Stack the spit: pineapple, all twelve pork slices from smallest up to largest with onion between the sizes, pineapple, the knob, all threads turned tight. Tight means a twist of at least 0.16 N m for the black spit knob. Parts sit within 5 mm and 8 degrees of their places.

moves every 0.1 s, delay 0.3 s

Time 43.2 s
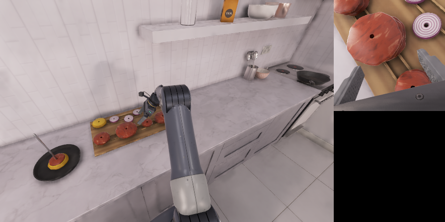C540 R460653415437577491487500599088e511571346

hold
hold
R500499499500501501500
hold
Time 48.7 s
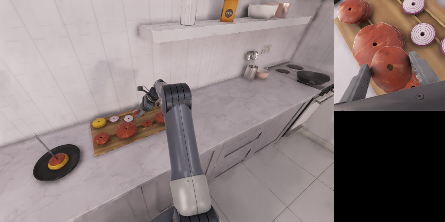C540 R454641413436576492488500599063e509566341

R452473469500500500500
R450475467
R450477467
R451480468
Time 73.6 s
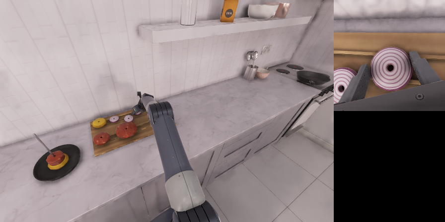C540 R444671454453577544568500574065e497594355

R501485499500500500508
R500481499
R500483499500500500508
R500487499
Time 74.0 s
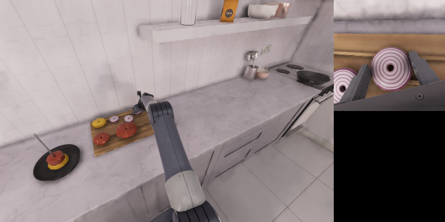C540 R444669454453577544568500574063e497594354

R501493499
hold
hold
hold
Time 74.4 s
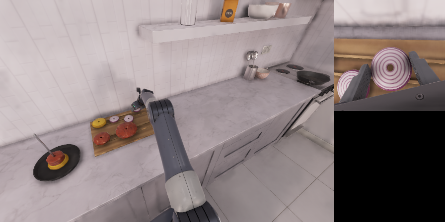C540 R444662454453577544568500574063e497590353

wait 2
R497486496500499500500
R492472491500497500500
R484462481500494500500
R477460471500492500500
R470458465500491500500
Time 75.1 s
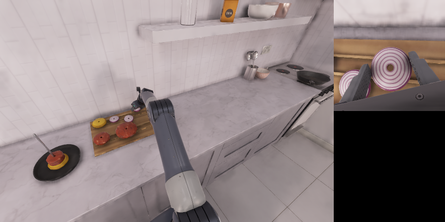C540 R444660454453577543567500574062e497589352

R465459460500489500500
R464465459500489500500
R464467458500489501500
R462469455500488501500
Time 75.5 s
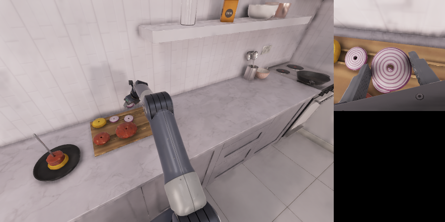C540 R434643442448577538559500581062e495576345

R462472454499488500500
R460473453499488500500
R460476453500487500500
R460479453500487500500
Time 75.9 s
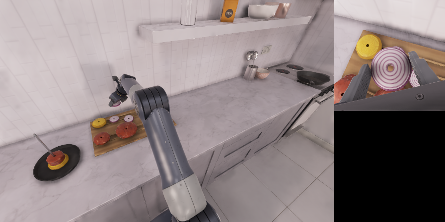C540 R418629424442576529544499590062e491566335

R459480452500488501500
R460483452500488501500
R460484451500488500500
R459487451500488500500
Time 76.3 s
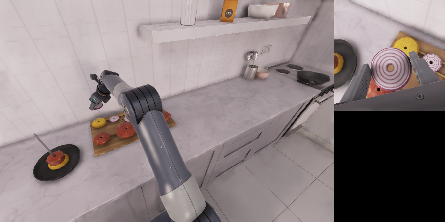C540 R400618403439577517526499596062e485561326

R459490450499488500500
R459493451499489501500
R460496451500490501500
R464501455500492500500
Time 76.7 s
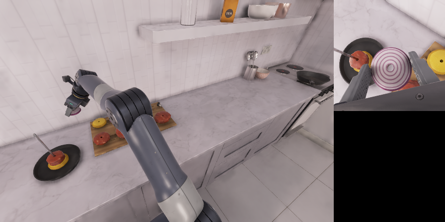C540 R381612382436577506509499600062e478560319

R469504461500493500500
R475507469500494501500
R483507478500496501500
R493504489
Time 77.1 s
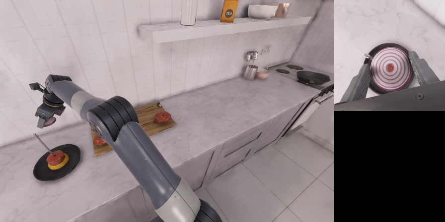C540 R364611361436577496494500600062e469564314

hold
hold
hold
hold
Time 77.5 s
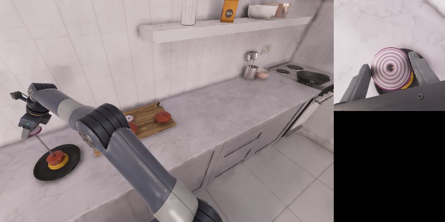C540 R355614351436577492488500599062e465567311

hold
hold
R503498500
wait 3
R501502499
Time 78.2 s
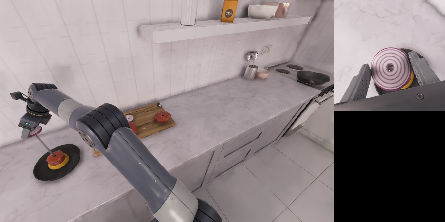C540 R356614351436577492488500599062e465567311

R501504498
R501506498
R501508499
R502514500
R502521500
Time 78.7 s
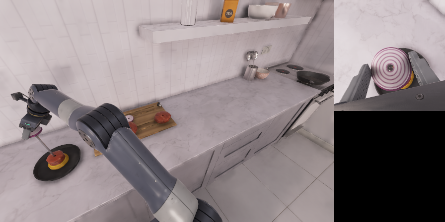C540 R356615351436577492488500599062e465567311

R502532500
R502541499
R502547499
R502548499
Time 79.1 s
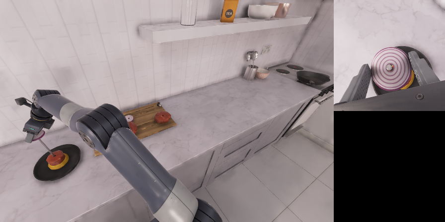C540 R356622351436577492488500599062e464567311

R502544499
R502537499
R502529500
R502524500
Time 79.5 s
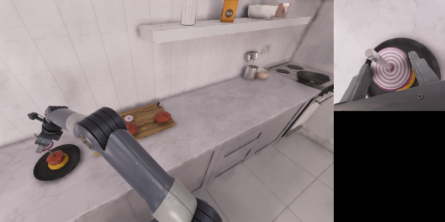C540 R356642351436577492488500599062e461572313

R502516500
R502509499500500500518
R502504499
hold
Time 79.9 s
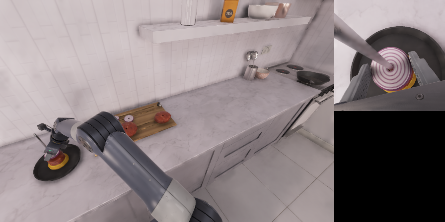C540 R356656351436577492487500599062e458577315

R501499500
hold
hold
hold
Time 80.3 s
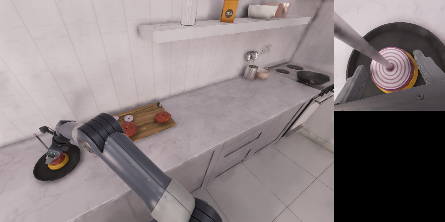C540 R356659351436577492487500599080e458578315

R504493500
R507487500
R511479500
R515473502500500500528
R521470506
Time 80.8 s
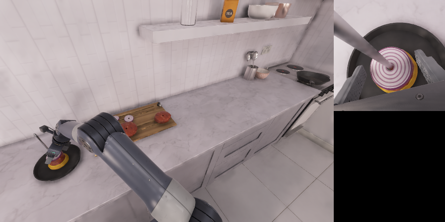C540 R356658351436577492487500599080e458578315

R527471511
R536476521
R544484531
R548494536
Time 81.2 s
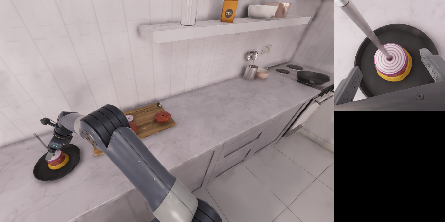C540 R364647353436577492487500599100e464570314

R547501537
R546508539
R544514539
R537519534
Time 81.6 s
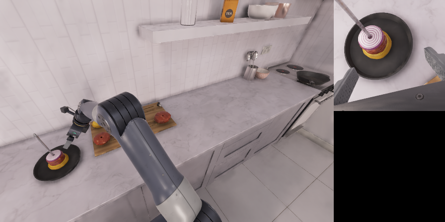C540 R382642367436577492487500599108e474562318

R528522527
R516522516
R507520508
R502512502
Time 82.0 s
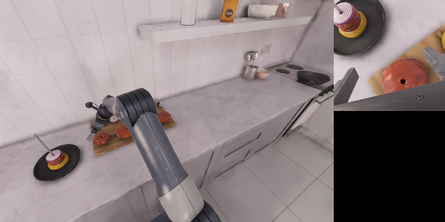C540 R399649383437577492487500599108e482565327

hold
R501499499500500501500
hold
R501499500
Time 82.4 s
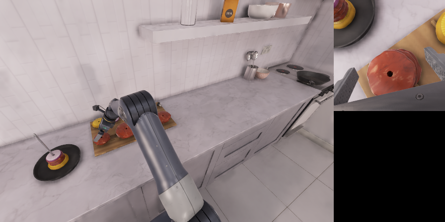C540 R402656386437577492487500599108e482569332

hold
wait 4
R503506496
R506513493
R505515494
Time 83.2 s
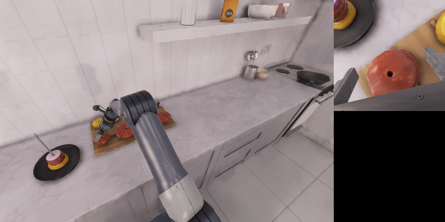C540 R402656386436576492487500599108e482569332

R503514498
R501511499
R501508499
R501504499
